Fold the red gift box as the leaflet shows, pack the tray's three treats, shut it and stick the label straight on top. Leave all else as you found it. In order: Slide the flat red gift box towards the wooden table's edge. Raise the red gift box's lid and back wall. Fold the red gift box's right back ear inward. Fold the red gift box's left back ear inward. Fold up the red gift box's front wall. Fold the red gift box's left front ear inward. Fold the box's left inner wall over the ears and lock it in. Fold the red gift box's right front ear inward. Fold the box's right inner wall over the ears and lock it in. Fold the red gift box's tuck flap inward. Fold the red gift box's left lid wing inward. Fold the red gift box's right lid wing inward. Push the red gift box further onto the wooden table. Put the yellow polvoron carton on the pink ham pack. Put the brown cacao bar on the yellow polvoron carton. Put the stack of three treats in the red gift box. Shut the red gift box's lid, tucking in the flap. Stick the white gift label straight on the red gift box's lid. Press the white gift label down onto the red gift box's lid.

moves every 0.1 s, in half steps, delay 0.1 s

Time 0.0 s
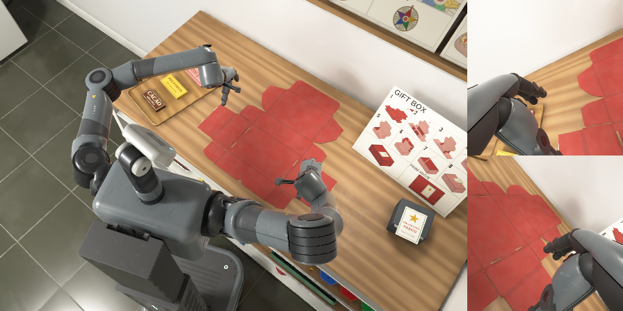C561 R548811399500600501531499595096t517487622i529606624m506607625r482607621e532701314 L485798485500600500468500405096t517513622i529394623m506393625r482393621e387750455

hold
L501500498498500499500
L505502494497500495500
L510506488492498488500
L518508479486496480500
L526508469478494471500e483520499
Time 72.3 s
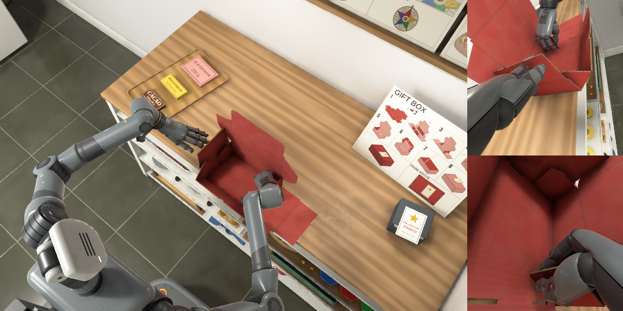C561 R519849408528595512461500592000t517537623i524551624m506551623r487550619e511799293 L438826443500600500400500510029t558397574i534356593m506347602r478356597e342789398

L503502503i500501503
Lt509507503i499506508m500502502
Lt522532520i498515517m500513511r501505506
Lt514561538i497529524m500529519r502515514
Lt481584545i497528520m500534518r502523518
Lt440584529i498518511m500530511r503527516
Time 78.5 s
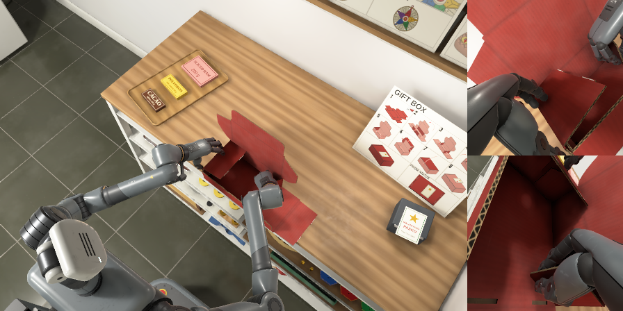C561 R519849408528595512461500592000t517538623i524551624m506551623r487550619e511799293 L466833432526596512420529448074t517496624i528405624m506406625r484412621e356815377

L506512505504504508500t500488500i499513500m500512500r501512500
L506512505507504511500t500489500i499514500m500512500r501512500
L506512505508506512500t500491500i499514501m500512500r501510500
L508512506509506511500t500492500i499513500m500512500r500505500
L506512505509506511500t500499500i499512500m500511500r500503500
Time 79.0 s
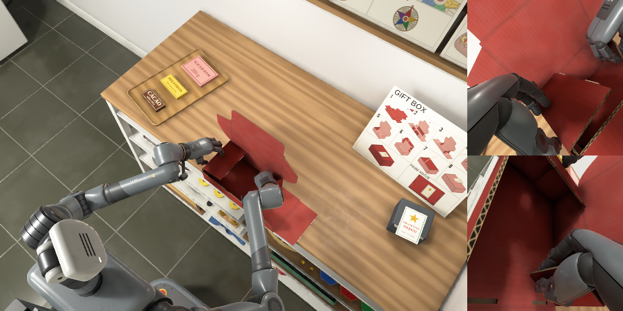C561 R519849408528595512461500592000t517538623i524551624m506551623r487550619e511799293 L468832433523596517417529452046t517480624i527416625m506420625r485429621e357814379

L506512505509506511500t500498500i499511500m500506500
L506512508509504511500t500497500i499512500m500504500
L506512508508506509500t500499500i499509500
L505514510506508508500t501485496i499509498m500506498
L505514510503508505500t503472491i499516496m500508497
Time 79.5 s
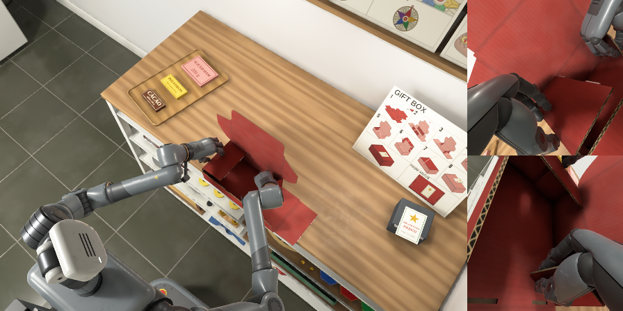C561 R519849408528595512461500592000t517538623i524551624m506551623r487550619e511799293 L469831434520595526414529459033t517477624i526423626m506431625r486432621e358813381

L505514510500508506500t503471490i499517496m500508497
L506514508499510504500t503483494i499513497m500504499
L508514506499510504500t502496499i499508498m500499500
L506516508500510506500t499524508i500498502m500492503
L506516508502512504500i500496503e493482520
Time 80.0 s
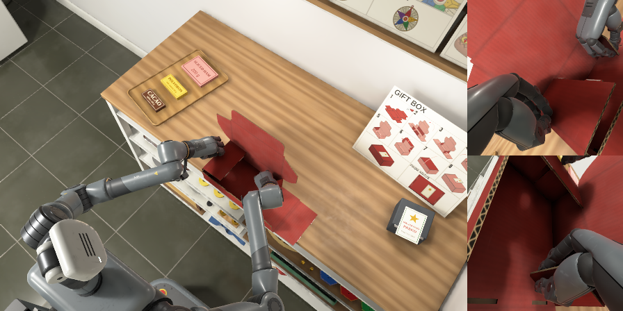C561 R519849408528595512461500592000t517538623i524551624m506551623r487550619e511799293 L471831435521594527410530467000t519450616i525435623m506440622r486432621e358810384

L504516508500510503500t499522506e493484518
Lt499522505i500496501e498494506
Lt500521504
Lt500509501
R505504504500500500500 L505504504500500500500t500499500
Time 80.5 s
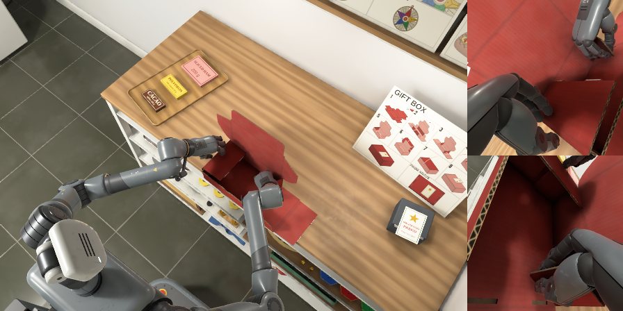C561 R519849408528595512461500592000t517538623i524551624m506551623r487550619e510798293 L471831436523594526409530473030t517478624i525431625m506432625r486432621e356808387

Lt500494500
hold
Lt500496499
hold
Li500501500
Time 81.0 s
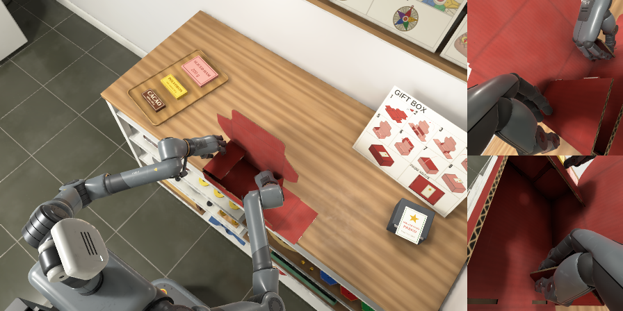C561 R519848408528595512461500592000t517538623i524551624m506551623r487551620e511799293 L472830436524593527409531473028t517475624i526430625m506432625r486432621e356808387

R498508499499500502500 L499508502499502504500
R495520493496500502500 L499514504500510506500
R492532488493498502500 L499520507499522507500
R493534486 L501518508500530506500i500502499
L504514511502536504500
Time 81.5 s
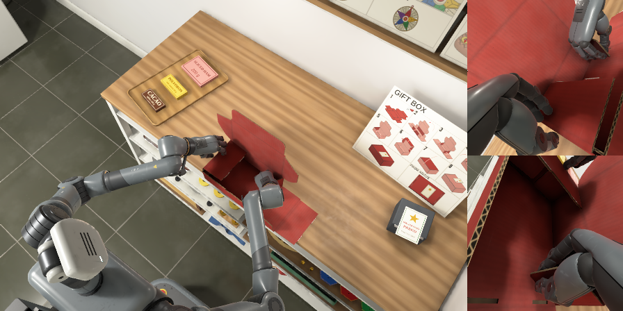C561 R519849408528595512461500592000t517538623i524551624m506551623r487551620e511798293 L472831436524594525406529480027t517474623i526430625m506432625r486432621e355805390

R496534492 L507514514500538503500i500503499
L505512512500538503500
L502512513500538503500
L501512514499538502500i500502500
L501512514495536503500
